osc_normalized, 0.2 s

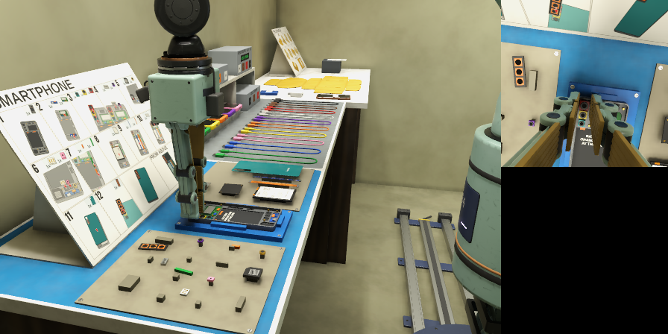R 665 307 844, 0 1 -100, 1 -100 -1, 16. Camera 363 976 1181, 26 -90 -35, -96 -27 -1

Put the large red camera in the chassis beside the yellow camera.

[-0.003, -0.001, 0.008, -0.002, 0.006, 0.000, 0.81]
